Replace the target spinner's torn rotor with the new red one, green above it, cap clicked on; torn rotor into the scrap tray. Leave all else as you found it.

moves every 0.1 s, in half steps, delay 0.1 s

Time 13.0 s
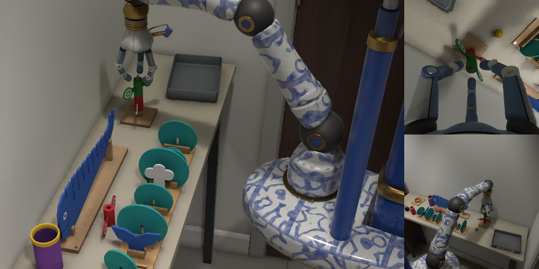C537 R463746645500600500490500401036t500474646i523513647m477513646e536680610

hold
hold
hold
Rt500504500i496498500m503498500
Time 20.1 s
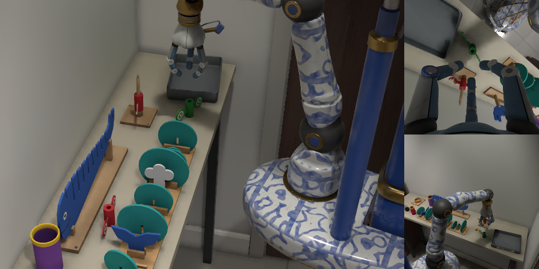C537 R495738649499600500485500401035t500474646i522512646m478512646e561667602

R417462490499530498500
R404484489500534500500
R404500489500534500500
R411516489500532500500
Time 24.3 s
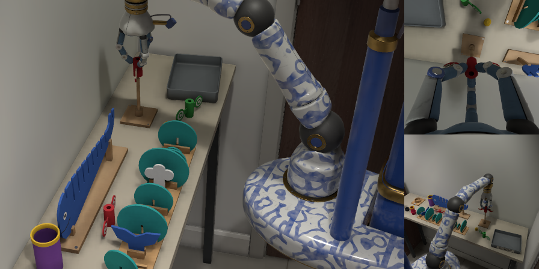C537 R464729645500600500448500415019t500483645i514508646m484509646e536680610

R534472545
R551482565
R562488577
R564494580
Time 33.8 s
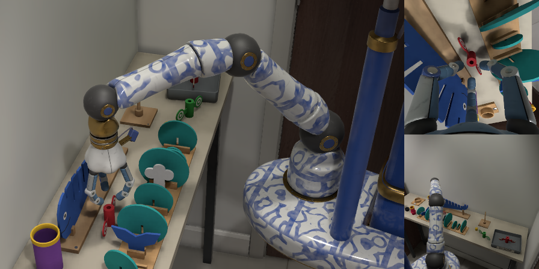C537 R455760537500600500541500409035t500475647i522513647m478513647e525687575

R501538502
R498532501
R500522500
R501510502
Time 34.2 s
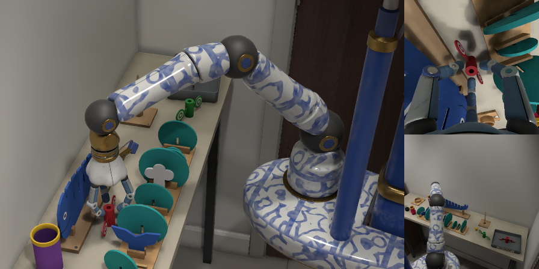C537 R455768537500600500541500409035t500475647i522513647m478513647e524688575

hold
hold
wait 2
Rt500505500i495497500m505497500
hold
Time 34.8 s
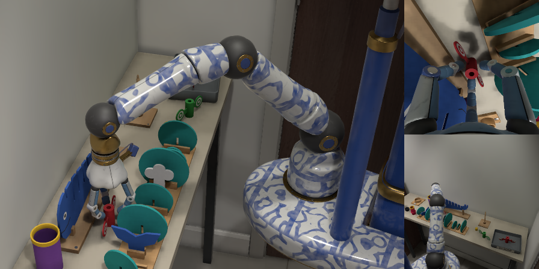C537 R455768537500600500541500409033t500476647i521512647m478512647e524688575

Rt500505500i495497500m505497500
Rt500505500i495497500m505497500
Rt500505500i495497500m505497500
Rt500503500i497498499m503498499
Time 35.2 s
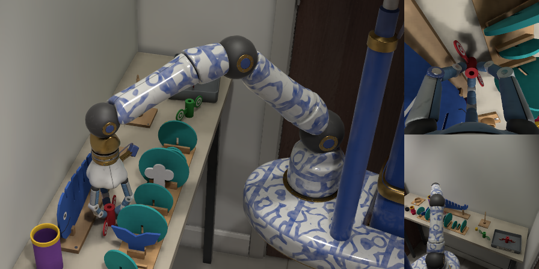C537 R455768537500600500541500409022t500481647i516509648m483510648e524688575

Rt500504498i493496496m507496496
Rt500509495i487492492m513493492
Rt500513493i483490490m517490490
hold
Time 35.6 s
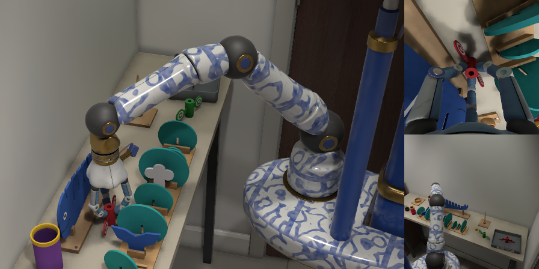C537 R455768537500600500541500409019t500482646i515508646m485509646e524688575

R500492500
R500476500
R500460500
R500446500
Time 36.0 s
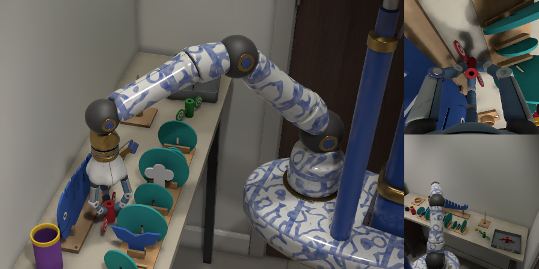C537 R455763537500600500541500409019t500482646i515508646m485509646e525687575

R500438500
R500434500
R500426500
R500414503
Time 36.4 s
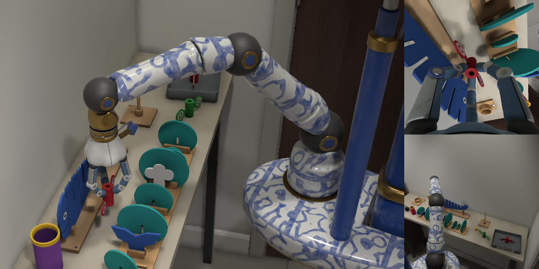C537 R455748537500600500541500409019t500482646i515508646m485509646e527686575

R501412519500502500500
R503418539500506500500
R505434563500508500500
R506456581500512500500
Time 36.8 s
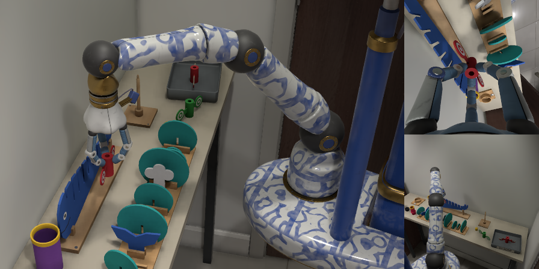C537 R455731545499600500538500407019t500482646i515509646m485509646e529683577

R507476593500514497500
R509488599502514499500
R509496599500514500500
R509498599500512500500
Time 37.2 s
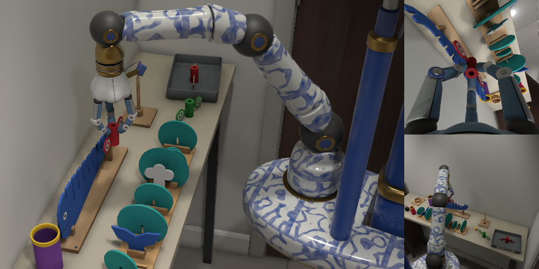C537 R457727567500600499527499404019t500482646i515509646m485509646e535678587

R507500600502514499500
R509500599502514499500
R509498599500514500500
R509500599500514500500
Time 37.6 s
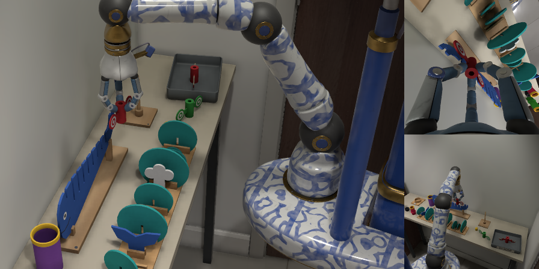C537 R459727586500600499518500402019t500482646i515509646m485509646e538676592

R509500599502514499500
R509500599502514499500
R509500599500514500500
R509500599501514502500
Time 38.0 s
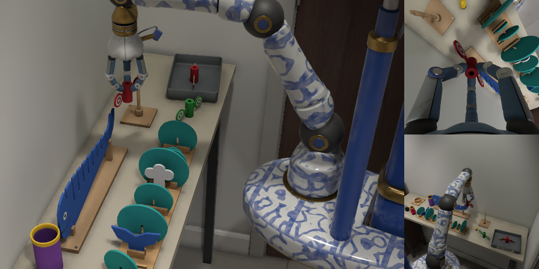C537 R461727611500600499506499400019t500482646i515509646m485509646e540675601

R509500599503514500500
R507500600502514499500
R508502595502512499500
R508504587500512500500
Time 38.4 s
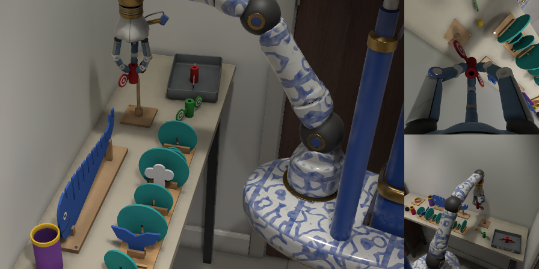C537 R462728633500600500496500400019t500482646i515509646m485509646e538678609

R505506570500510500500
R503510549502506499500
R502508528503504500500
hold
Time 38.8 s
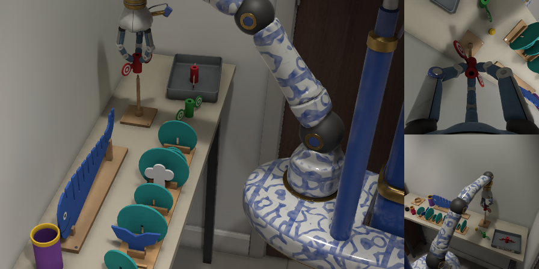C537 R463729645500600500490500400019t500482646i515509646m485509646e537681614

hold
hold
hold
hold
R502510499
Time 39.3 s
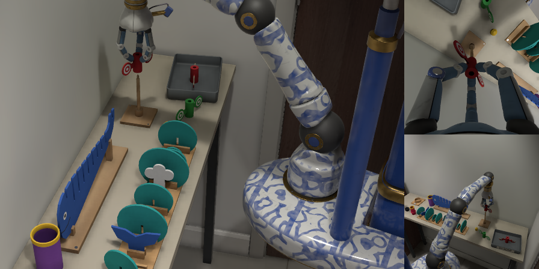C537 R463729645500600500490500400019t500482646i515509646m485509646e537681613

R502520499
R500522500
R500520500
R500518500
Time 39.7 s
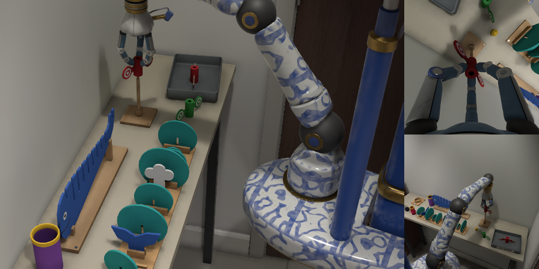C537 R463733645500600500490500400019t500482646i515509646m485509646e538680613

R502516499
R500510500
hold
hold
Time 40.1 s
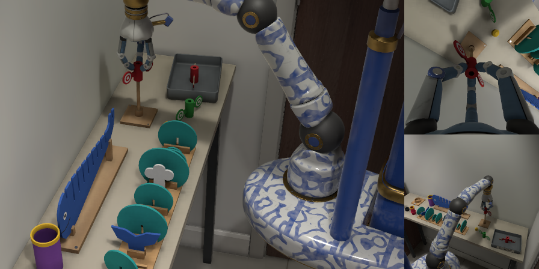C537 R463736645500600500490500400019t500482646i515509646m485509646e538680613

hold
R500514500
R500532500
R500548500
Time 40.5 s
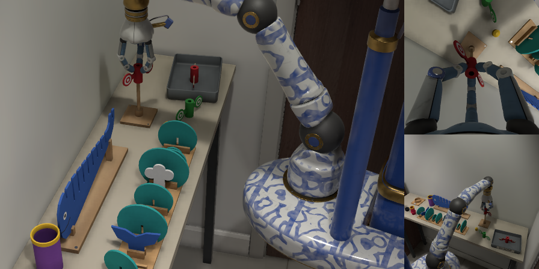C537 R463740645500600500490500400019t500482646i515509646m485509646e538680613

R500558500
R502562499
R503562500i484491491m515491492
R503554500
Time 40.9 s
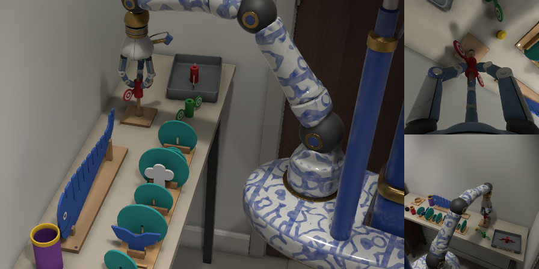C537 R463753645500600500490500400019t500482646i515509646m484508646e538681614

R503544500e490504497
R500532500
R502522499
hold
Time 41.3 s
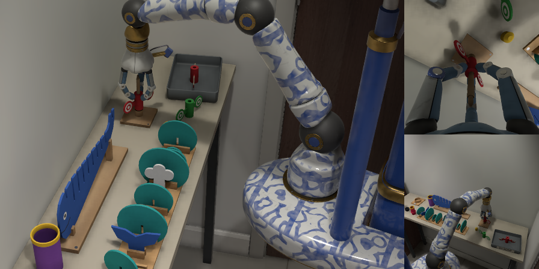C537 R463761645500600500490500400019t500483646i514509646m484508646e536681614

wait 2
Rt500506497i492495496m509496496
Rt500499500i499500500m501500500
Ri501500500m499500500
Rt500499500i502501500m499501500
R500500500t500498500m499501500
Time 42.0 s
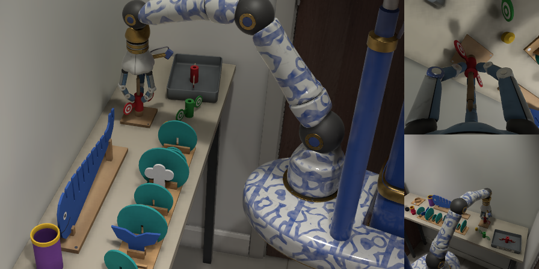C537 R463761645500600500490500400023t500481646i515510647m482509647e536681613

Rt500498500i503501500m498501500
Rt500494500i506503500m495504499
Rt500495500m496503499
hold
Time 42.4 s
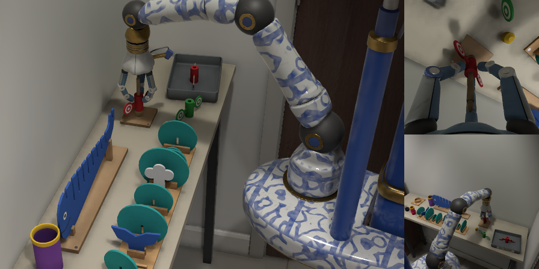C537 R463761645500600500490500401032t500475646i520512646m478512646e536681613

Rm499501500
R500490500
R500476500i501500500
R500454500
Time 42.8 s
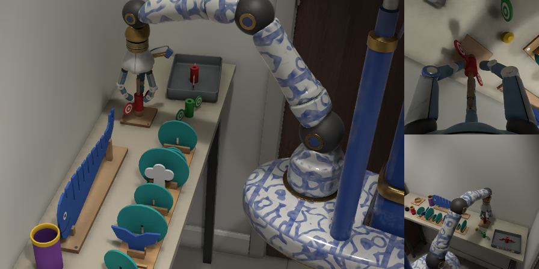C537 R463759645500600500490500401035t500474646i522513647m477513646e537681613

R500430500
R500420500
R498424501
R508436501
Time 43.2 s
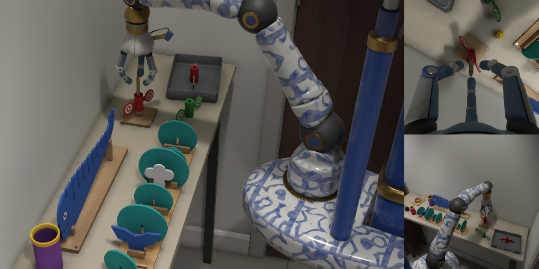C537 R463743645500600500490500401036t500474646i522513647m477513646e538680613

R525452504
R551468506
R576482510
R594492512
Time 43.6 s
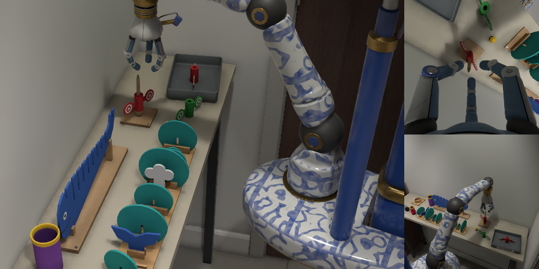C537 R474735646499600500490500401036t500474646i522513647m477513646e547674610

R601502512
R594520512499500498500
R580544509
R557566508
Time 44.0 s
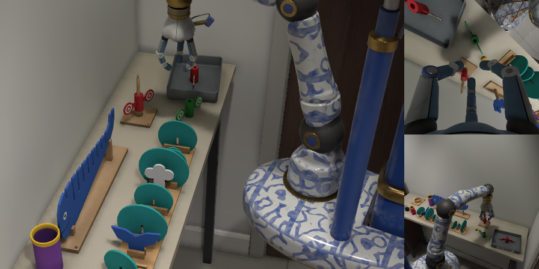C537 R494740649499600500490500400036t500474646i522513647m477513646e562667604

R535578505
R516572501
R506552501
R500530500
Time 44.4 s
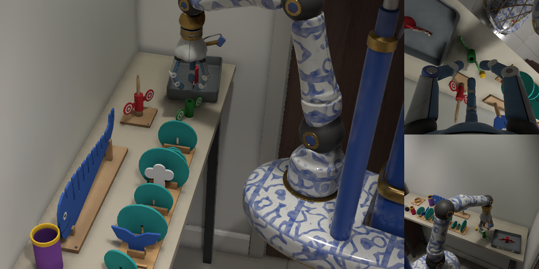C537 R499755649500600500490500400036t500474646i522513647m477513646e562667605

hold
hold
hold
hold
R500500500
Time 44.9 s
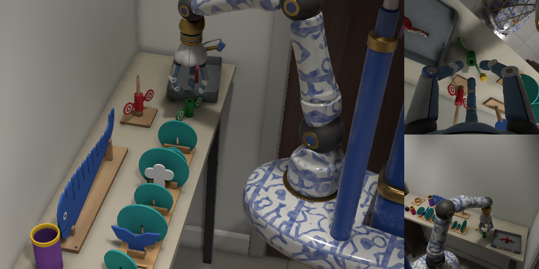C537 R499757649500600500490500401036t500474646i522513647m477513646e562667605

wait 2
R501514502500498500500
R501528502
R500538500500498500500
R502542499
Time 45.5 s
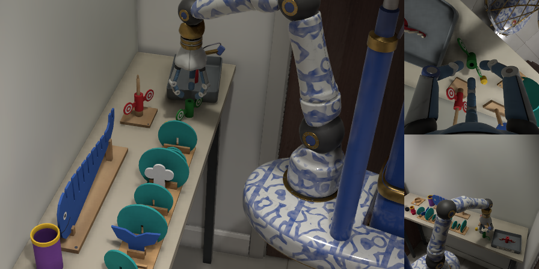C537 R499762649500600500491500400036t500474646i522513647m477513646e560668607

R502536499
R500524500
R500512500
hold
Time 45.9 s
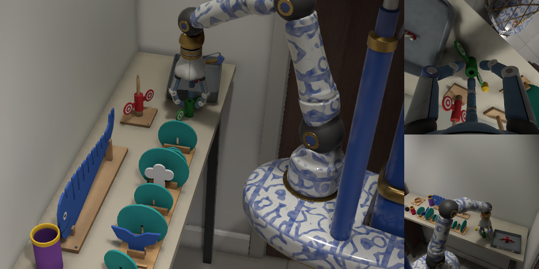C537 R499768649500600500492500400036t500474646i522513647m477513646e558669608

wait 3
Rt500504500i496498500m504498500
hold
Rt500504500i496498500
Rt500504500i496497500m504498500
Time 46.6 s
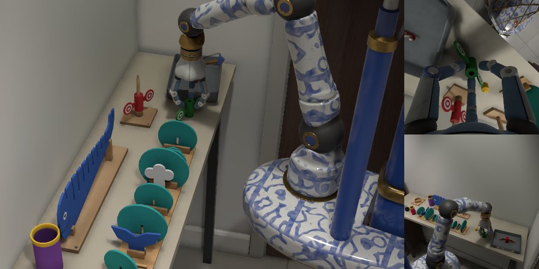C537 R499768649500600500491500400029t500478646i520511647m480511646e558669608

Rt500504500i496497500m504498500
Rt500504500i496497500
Rt500505500i495498500m504498500
Rt500503499i495498498m504498498
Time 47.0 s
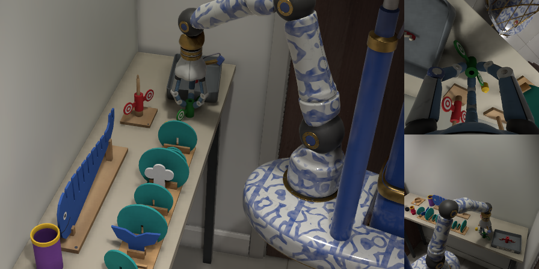C537 R499768649500600500491500400022t500482647i516509647m483510647e558669608

Rt500507496i489494494m510494495
Rt500511494i484490490m516491491
R500492500t500512494m516491491
R500476500
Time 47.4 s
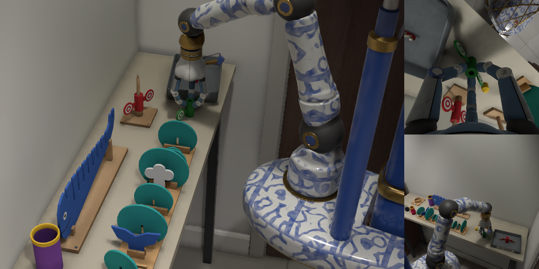C537 R499768649500600500491500400019t500482646i515508646m484509646e559669608

R500456500
R500438500
R500420500
R498406501
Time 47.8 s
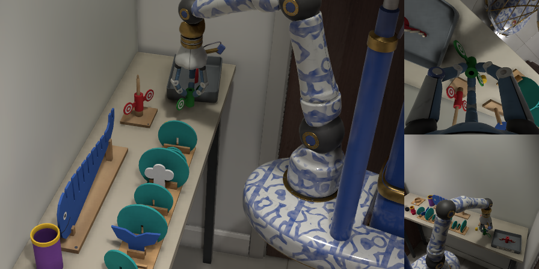C537 R499757649500600500491500400019t500482646i515508646m484509646e561668606

R493402500
R484404499
R463414497
R439434494
